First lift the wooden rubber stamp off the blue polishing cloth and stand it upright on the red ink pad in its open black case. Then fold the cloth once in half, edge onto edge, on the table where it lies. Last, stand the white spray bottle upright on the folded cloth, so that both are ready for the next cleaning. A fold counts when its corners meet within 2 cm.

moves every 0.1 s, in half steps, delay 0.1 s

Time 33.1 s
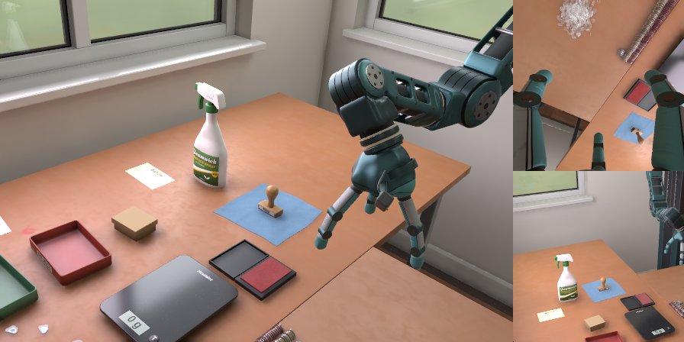C530 R554617409500600500426500567148t500416653i573542653m427542653e597571454

hold
R497500503500502500500t500506500i495497500m505497500
R492500510502506501500t500512500i490494500m510494500
R484498520504514501500t500511500i490494500m510494500
R476498532506522502500t500509500i491495500m509495500
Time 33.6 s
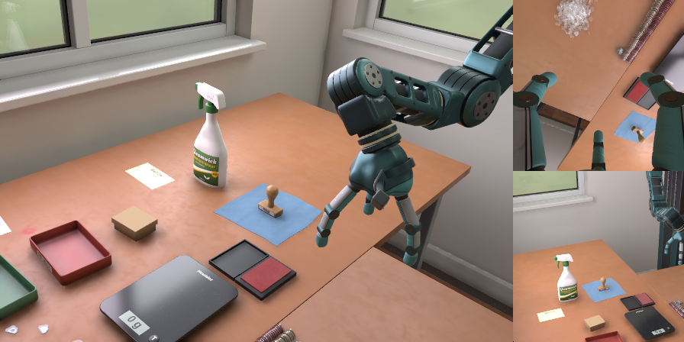C530 R552616411500600501430499571130t500427653i563537653m437537653e597572455

R469498544506528502500t500506500i491495500m509495500
R464498551508534503500t500505500i491495500m509495500
R463496555508536503500t500505500i491495500m509495500
R465494555508536503500t500507500i491495500m509495500
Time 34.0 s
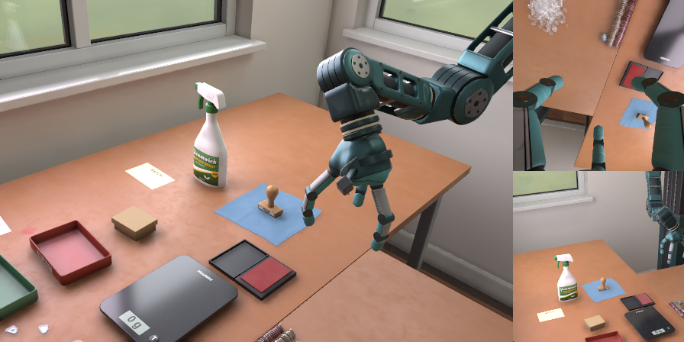C530 R545616422499600507449494586109t500434653i553531653m447531653e595572460

R467494556508538503500t500508500i490494500m510494500
R468496557506538502500t500508500i490494500m510494500
R470496557506536502500t500508500i490494500m510494500
R470494557506536502500t500508500i490494500m510494500
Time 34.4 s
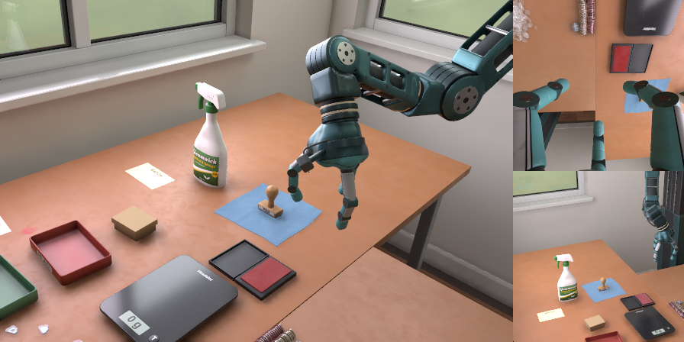C530 R538615434500599511475489596085t500444653i541524653m459524653e594573465

R473494556504538501500t500508500i495497500m505497500
R475494557504538501500t500509500i495497500m505497500
R477494557504536501500t500512500
R479494558504536501500t500504499i494496498m506496498
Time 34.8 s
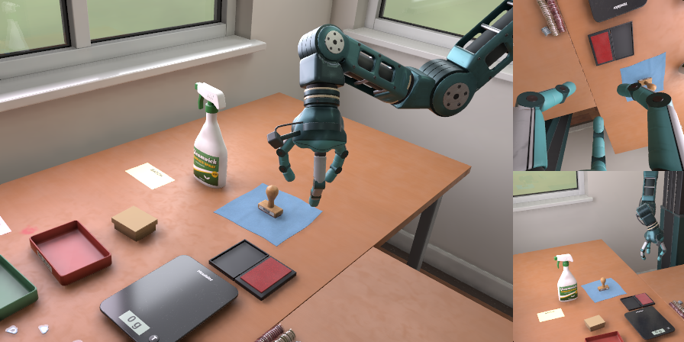C530 R532613447503599514503486599067t500456653i535520653m465520653e592573471

R481494557504538501500t500513497i481489494m519489494
R483492558503538503500t500503500i500500499m500500499
R483492558501536503500t500509499i494497499m506497499
R485494558501536503500t500498501i509505503m491505503
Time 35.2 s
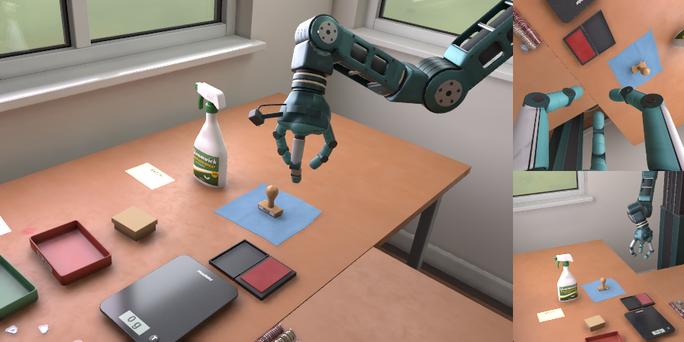C530 R528612459506599514531485594049t500464652i527515651m473515651e592574476

R486492556501538503500
R487492557499538502500
R487492557499536504500
R487492557500536504500
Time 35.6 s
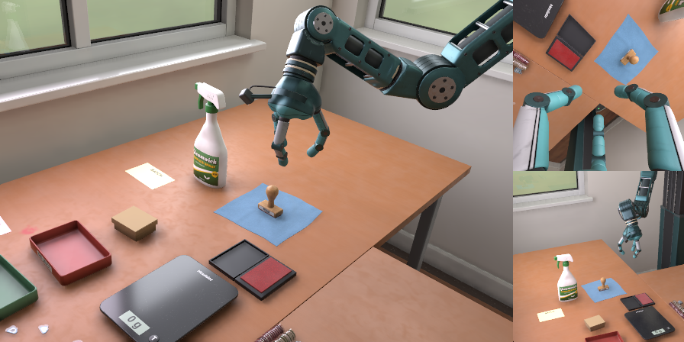C530 R525610472508599511556486582058t500462652i532519653m468519653e592575482

R489490558499536504500
R491490559499536504500
R492492557499536504500
R494492557498536506500
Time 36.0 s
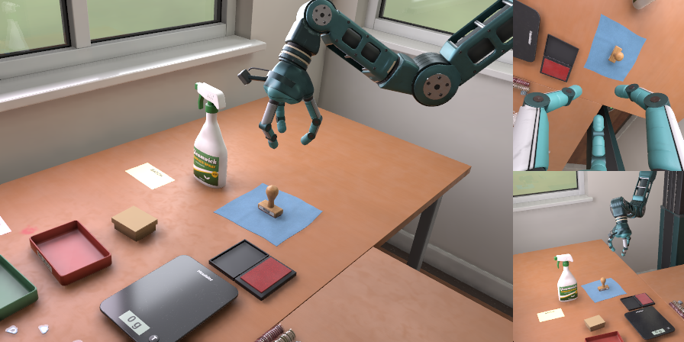C530 R523608484508599508577489563059t500462652i532519653m468519653e593575487

R494490557498536506500
R496490558498536506500
R496490558496536505500
R498490557495536507500
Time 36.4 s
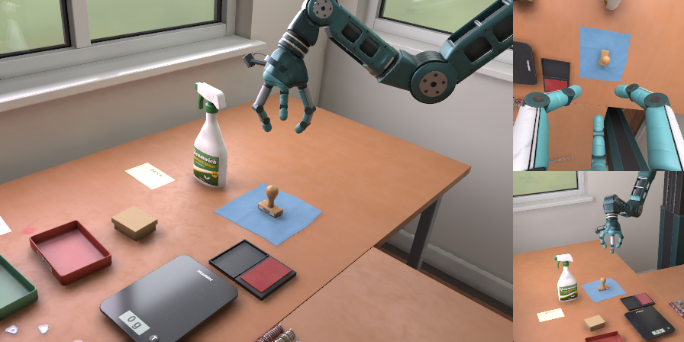C530 R522606497505600503591494540059t500462652i532519653m468519653e594575493

R497488554497532508500
R499490549498528506500
R500492536498522506500
R500496523499514504500
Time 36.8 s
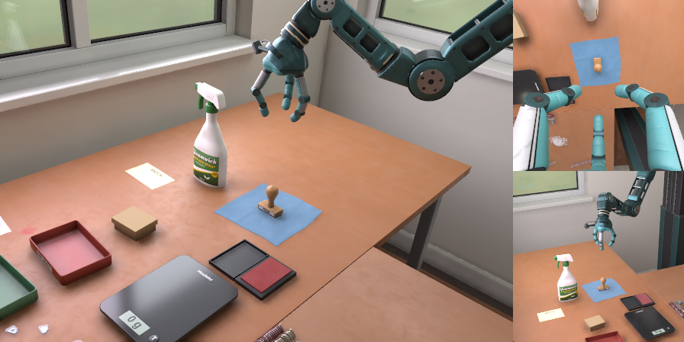C530 R521604507501600500598499520059t500462652i532519653m468519653e595576497

R500498513499508502500
hold
hold
hold
R500504500
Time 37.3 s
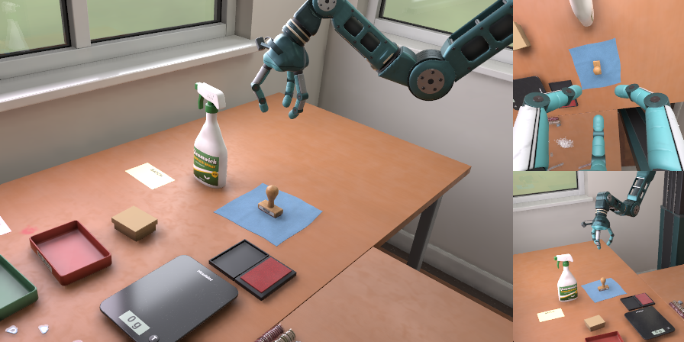C530 R521604509500600500599500516059t500462652i532519653m468519653e596576497

R500512500e500512500
R500524500e500526500
R500536500e498538499
R500544500e500542500
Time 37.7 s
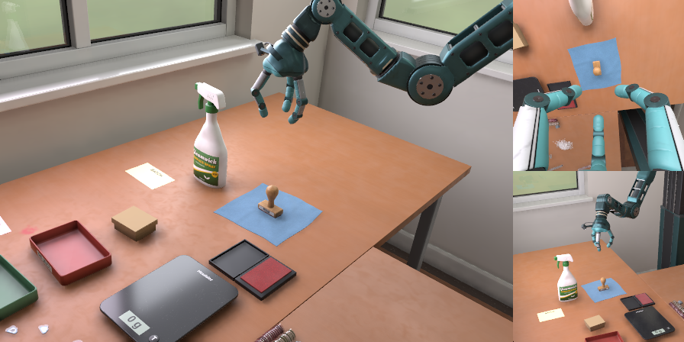C530 R521609509500600500599500516059t500462652i532519653m468519653e596581497

R500554500e503546499
R500552500e503544499
R502544501e501542498
R502536501e500540500
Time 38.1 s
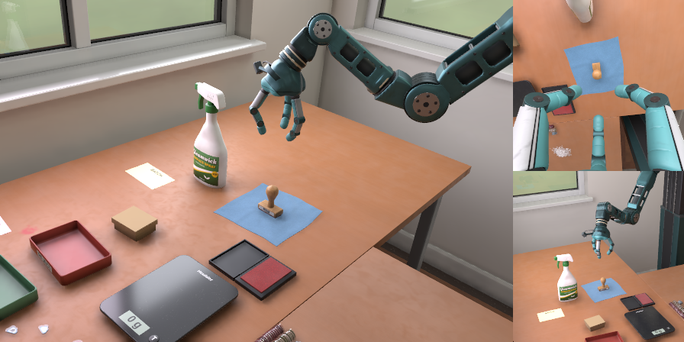C530 R521620509500600500599500516059t500462652i532519653m468519653e596591497

R500538500e498540499
R500540500e498540499
R500542500e500540500
R500538500e500540500
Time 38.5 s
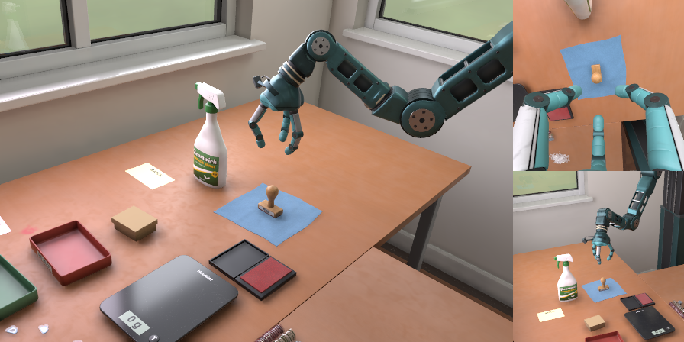C530 R521629509500600500599500516059t500462652i532519653m468519653e596599497

R500540500e500542500
R500540500e498542499
R500542500e500542500
R500540500e500540500
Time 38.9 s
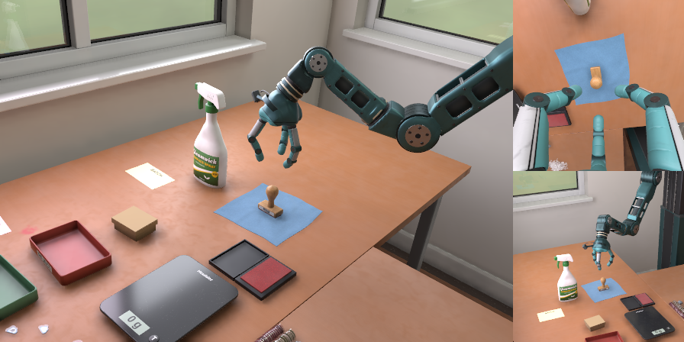C530 R521638509500600500599500516059t500462652i532519653m468519653e596609497

R500540500e500540500
R500538500e498540499
R500532500e496538500
R500520500e496530500
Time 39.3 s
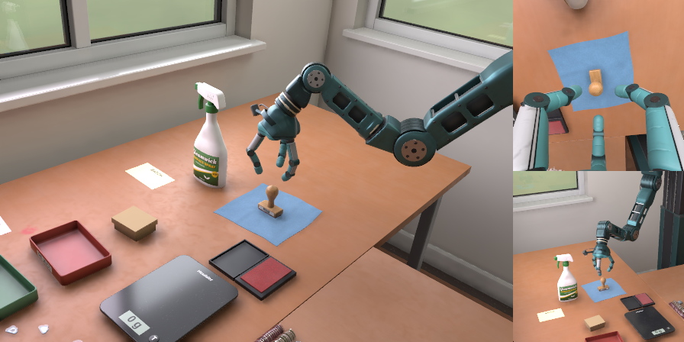C530 R521646509500600500599500516059t500462652i532519653m468519653e596617497

R500510500
R500502500
hold
hold
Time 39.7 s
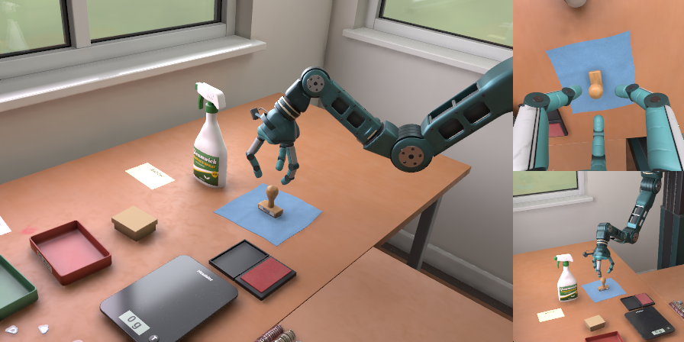C530 R521647509500600500599500516059t500462652i532519653m468519653e596619497

hold
R500508500
R499516497t500502500i497498500m503498500
R498526495i497498499m503498499
R496534494t500506499i492495498m508495498
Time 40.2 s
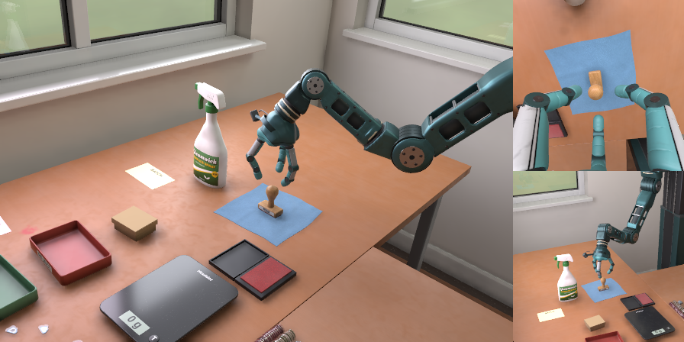C530 R521649508500600500599500516056t500463652i531518653m469518653e597620497

R496538494t500504500i497498500m503498500
R498538495t500501500i498499500m502499500
R497528497t500505499i494497499m506497499
R496518499t500504501i498499501m502499501
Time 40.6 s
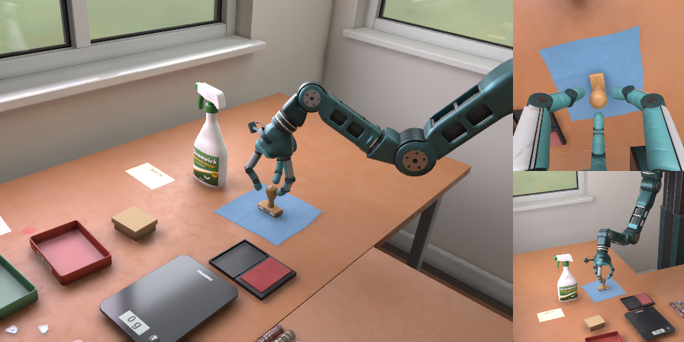C530 R520657507500600500599500516047t500467652i527516652m473516652e598621496

R498508499t500503499i497498499m503498499
Rt500499501i501501501m498501501
Rt500502499i497499499m503499499
Rt500506499i493496498m507496498
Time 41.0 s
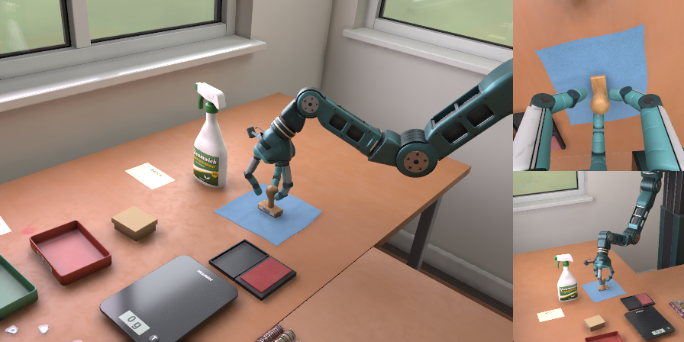C530 R520659507500600500599500516041t500470652i524514652m476514652e598621496

Rt500503501i497498501m503498501
Rt500502501i498499501m502499501
Rt500503501i503502501m497502501
R500502500t500505500
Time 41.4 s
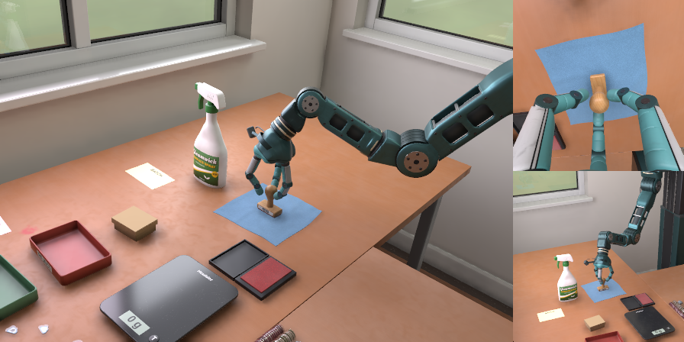C530 R520658507500600500599500516033t500474652i521512652m479512652e598621496

Rt500505500
Rt500505500
Rt500505500
Rt500505500
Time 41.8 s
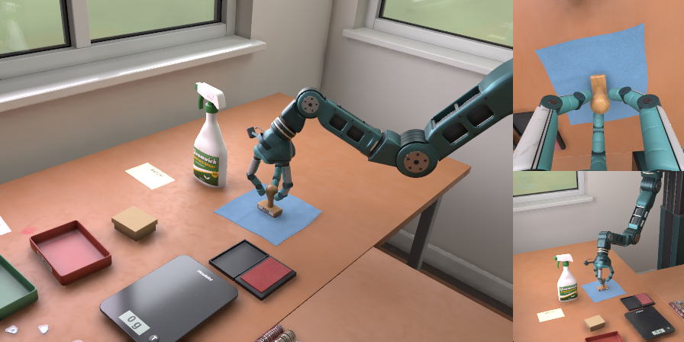C530 R520659507500600500599500516032t500481652i523513652m477514652e598621496

Rt500505500
Rt500505500
Rt500505500
Rt500505500
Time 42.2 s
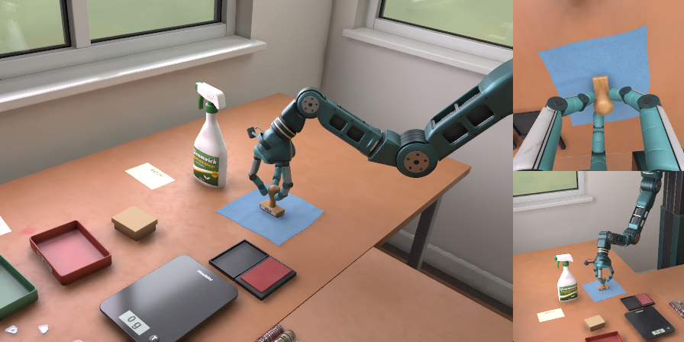C530 R520659507500600500599500516029t500487653i523514652m476514652e598621496

Rt500505500
Rt500506500
Rt500502499m501500500
Rt500505497i493496498m507496498
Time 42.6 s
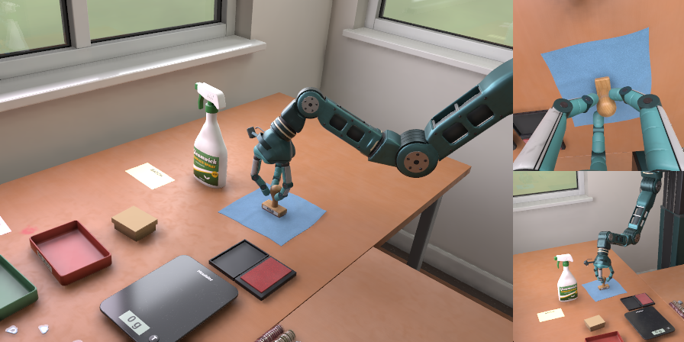C530 R520659507500600500599500516025t500493653i524514652m476514652e598621496

Rt500508495i487493495m513493495
Rt500510495i485492494m515492494
Rt500508496
Rt500504498
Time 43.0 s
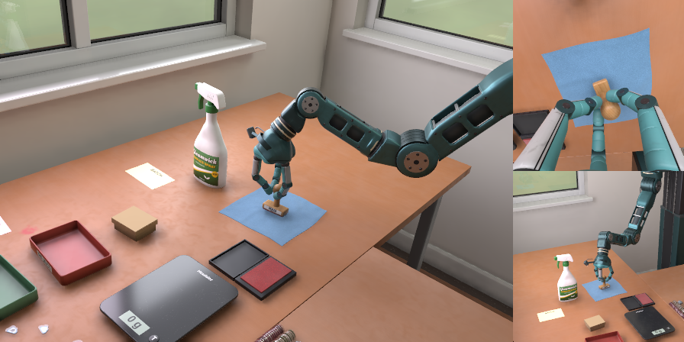C530 R520659507500600500599500516004t500501648i513507648m487507648e598621496

Rt500504499i495497498m505497498
Rt500495504i503502504m497502504
hold
Rt500495503i501501503m499501503
Ri498499501m502499501
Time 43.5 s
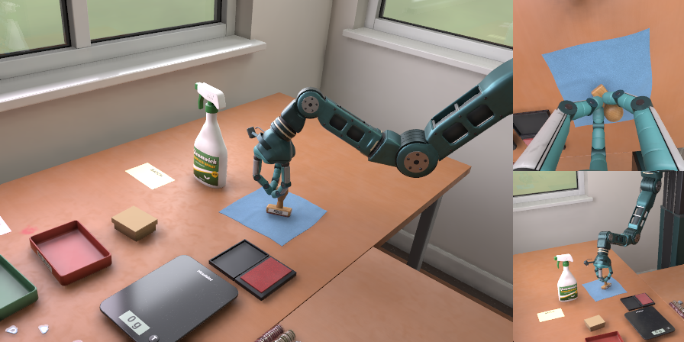C530 R520659507500600500599500516008t500497652i515508652m485508652e598621496

Ri497498501m503498501
Rt500489500i499499500m501499500
Rt500483500i505503500m495503500
Rt500480500i510506500m490506500
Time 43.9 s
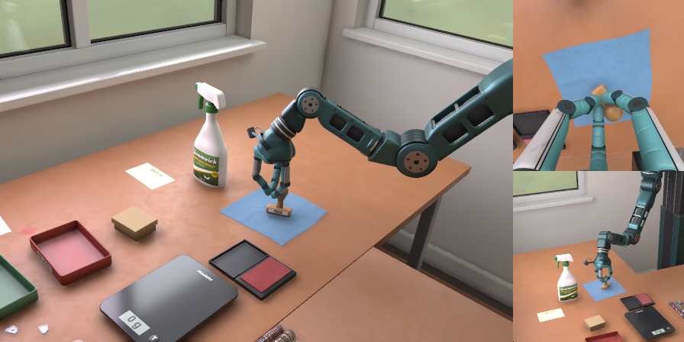C530 R520659507500600500599500516010t500490652i513507653m487507653e598621496

Rt500481500i514508500m486508500
Rt500482500i516509500m484509500
Rt500484500i515508500m485508500
Rt500490500
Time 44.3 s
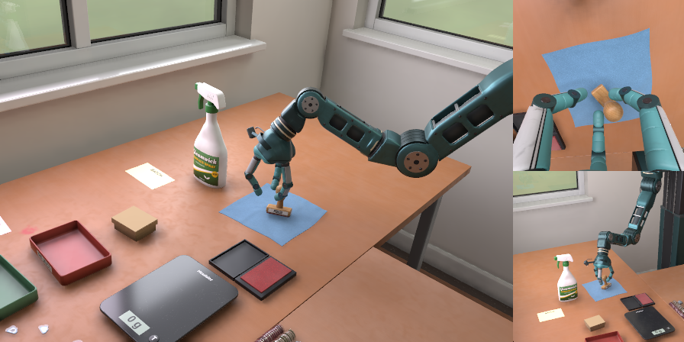C530 R520659507500600500599500516050t500466652i528516653m472516653e598621496

hold
hold
hold
hold
R505500498
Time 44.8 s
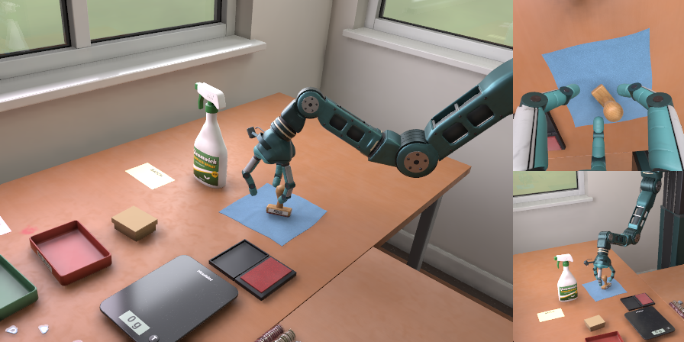C530 R520659507500600500599500516066t500459652i536521653m464521653e598621496

R510500495
R517500494
R520498492
R518498492
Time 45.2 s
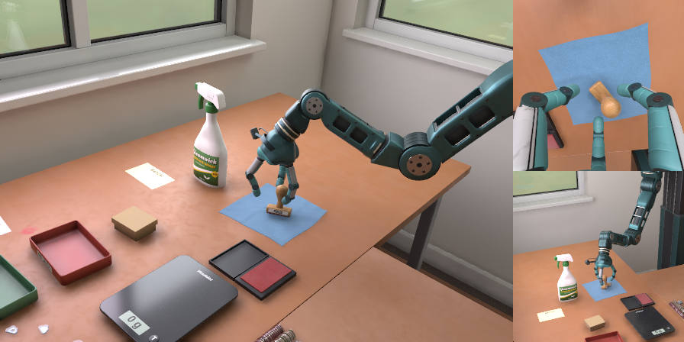C530 R523659506500600500599500516066t500459652i536521653m464521653e601623495

R515500495
R510500497
R505500498
hold
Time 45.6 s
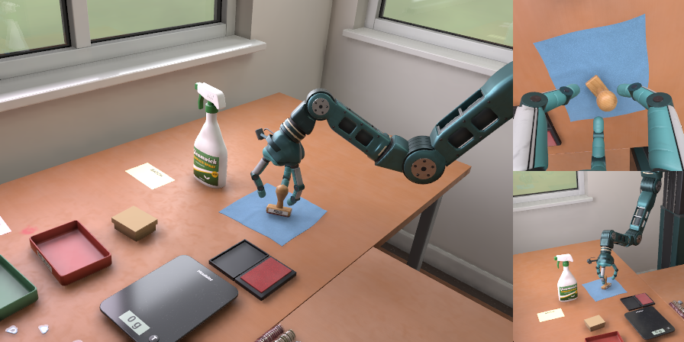C530 R525658505500600500599500516066t500459652i536521653m464521653e603625494

hold
Rt500501500i499499500m501499500
Rt500507500i494497500m506497500
Rt500512500i489494500m511494500
Rt500512500i489494500m511494500
Rt500512500i489494500m511494500
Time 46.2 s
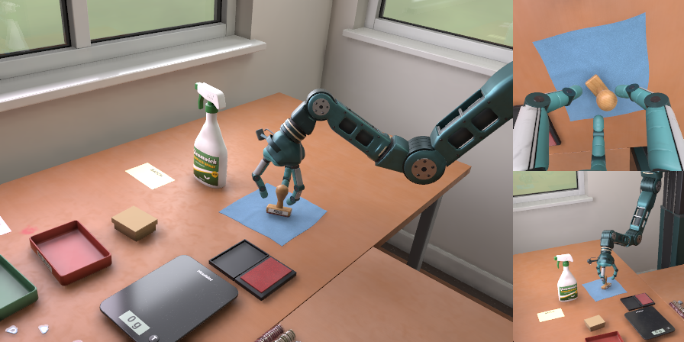C530 R525659505500600500599500516050t500468652i529517653m471517653e603625494

Rt500512500i489494500m511494500
Rt500503499i495497498m505497498
Rt500506497i492495496m509495496
Rt500508496i490494495m512493494
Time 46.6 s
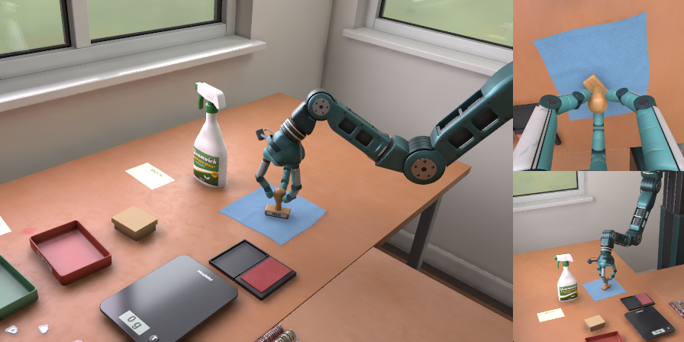C530 R525659505500600500599500516029t500476652i519511652m479512653e603625494

Ri492495497m510494496
Rt500507498i495497498m508495497
hold
hold
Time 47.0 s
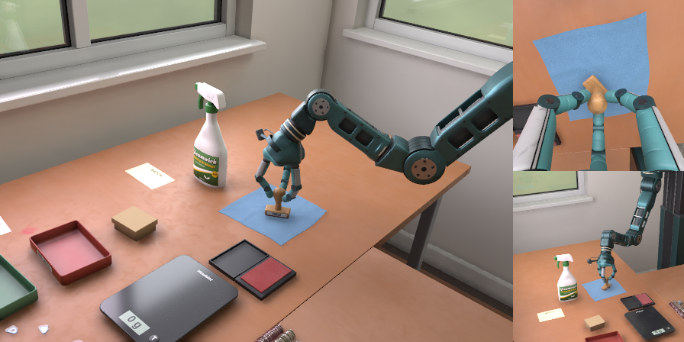C530 R525659505500600500599500516027t500477652i517510651m480511652e603625494

R500492500i495496497m508495496
R500482500
R501470498500498500500
R500462494
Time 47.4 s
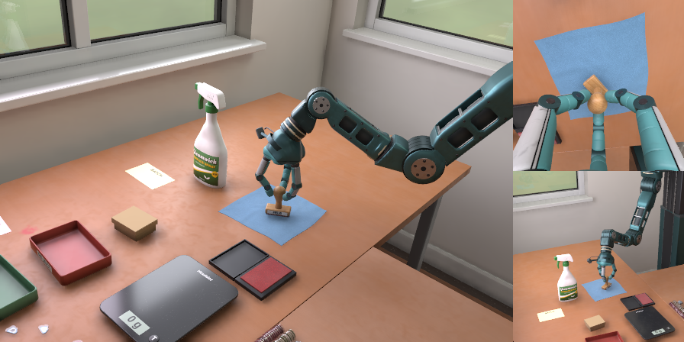C530 R525656505500600500599500517027t500477652i517510651m480511652e602624495

R498458482500492500500
R494462470500486500500
R492474452500478500500
R490484441500470500500
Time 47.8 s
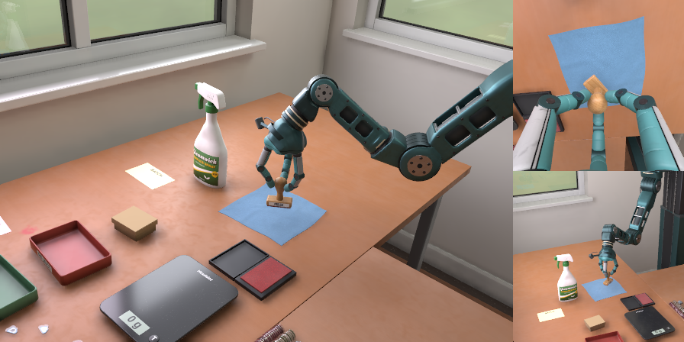C530 R525648500500600500597500524027t500477652i517510651m480511652e598622493

R491492431501466498500
R490494428501466498500
R489494426498466499500
R489496426497464501500t500507497i495496498m507495497
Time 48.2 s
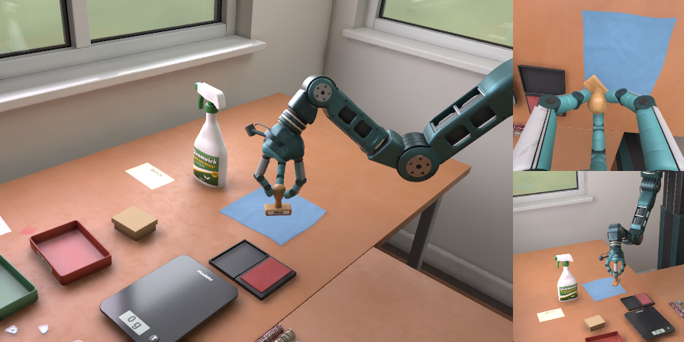C530 R522646485500600501588499548027t500477652i517510651m480511652e595620488

R489496426499464502500i495496498m507494497
R488496428500464500500i495496498m507494497
R488496428500464500500i495495497m507494496
R489496426498466499500i495495497m507494496
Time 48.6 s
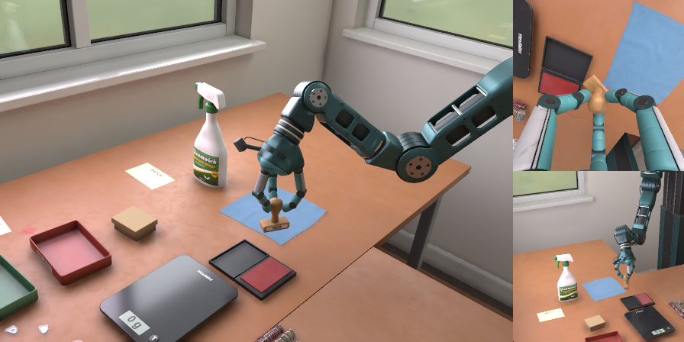C530 R520645469500600500572500570027t500477652i517510651m480511652e591616482

R489496426498466499500i495495497m507494496
R490496428500466500500i495495498m507494497
R491504437499470502500i496495498m507494497
R492512446497474501500i495495498m507494497
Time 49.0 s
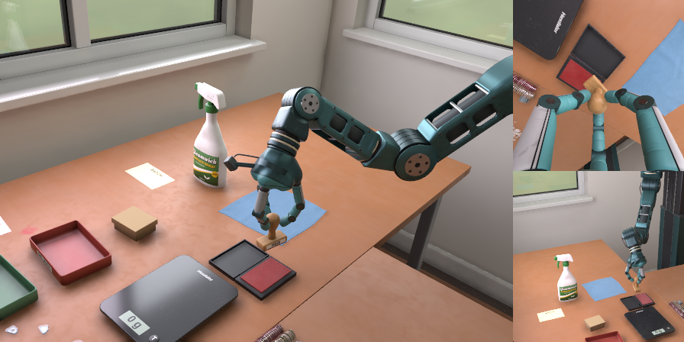C530 R518645453500600501551499586027t500477652i517510651m480511652e587612475

R495522462498482499500i495495497m507494497
R498526478500488500500i495495497m507494497
R499524491i495495497m507494497
R499518497i496495498m507494497
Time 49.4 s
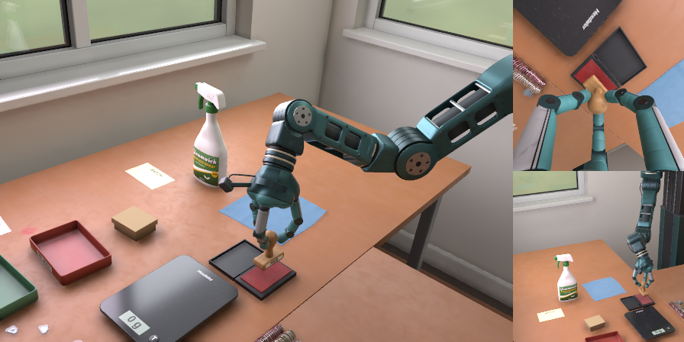C530 R517650445500600500540500592027t500477652i517510651m480511652e586611473

R500510500i496495498m507494497
Ri496495498m507494497
Ri496495497m507494497
Ri495495497m507494497
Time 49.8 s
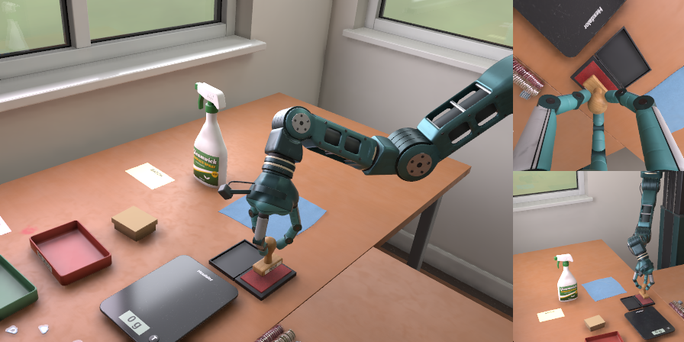C530 R517652445500600500540500591027t500477652i517510651m480511652e587611473

Ri496495497m507494497
R499504502i496495498m507494497
R499508502i496495498m507494497
R500512500i496495498m507494497
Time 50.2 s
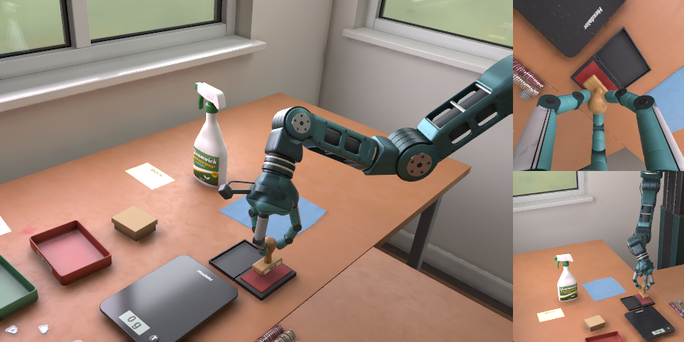C530 R517652445500600500540500591027t500477652i517510651m480511652e587611473

R498514499i496495498m507494497
R498512499i496495498m507494497
R500508500t500505498i497496498m505495498
R500504500t500502499i499499499m502498499
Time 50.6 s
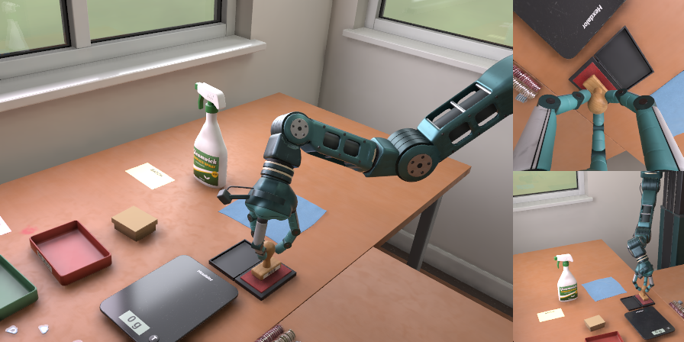C530 R516655445500600500540500591027t500477652i518510651m480511652e587611473

R500502500t500499500i501500500m499500500
Rt500499500i501501500m499501500
Rt500498500i502501500m498501500
Rt500498500i502501500
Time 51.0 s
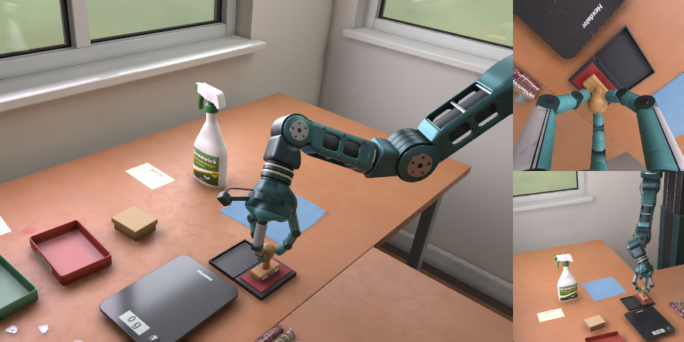C530 R516656445500600500540500591031t500476652i519511651m478513652e587611473

Rt500494500i506503500m496503500
Ri506504501m495503500
Rt500496500i506503501
Rt500498500
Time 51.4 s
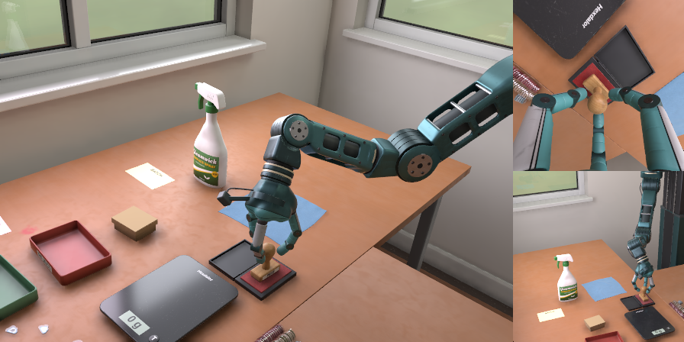C530 R516655445500600500540500591043t500470652i525514652m474515652e587611473

hold
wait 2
R500492500
R500482500
R499470502
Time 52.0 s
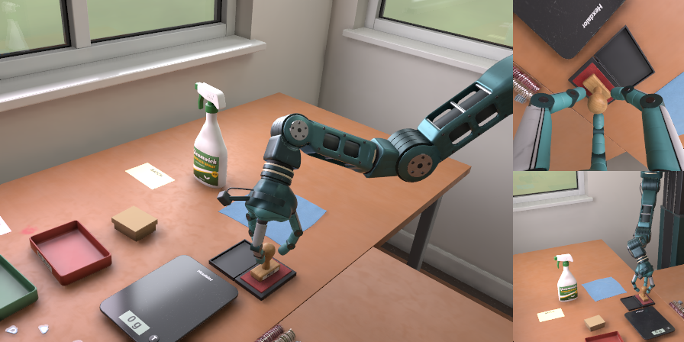C530 R516654445500600500540500591045t500469652i526515652m473516652e587611473

R499462508502498501500
R497460526503494503500
R494466545506492507500
R490476567508488507500
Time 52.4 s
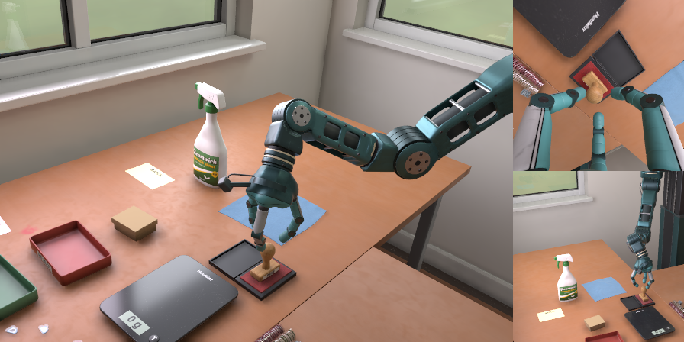C530 R516647449498600502538499593045t500469652i526515652m473516652e585610475

R486490584511486510500
R484502596513484511500
R485512599513482511500
R484526594511484510500
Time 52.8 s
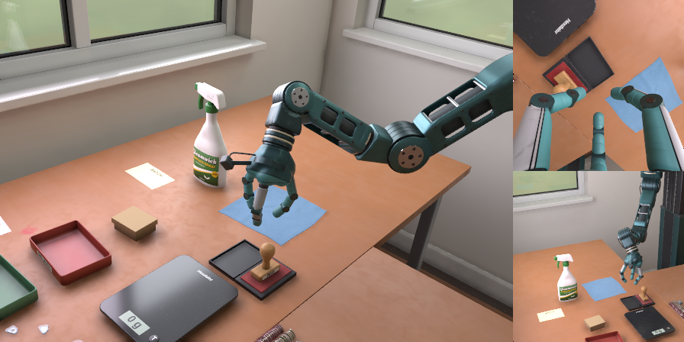C530 R512645468490599509528494596046t500469652i526515652m473516652e585610483

R486540591510488508500
R487554582508490507500
R488564572506490507500
R492566557507492505500
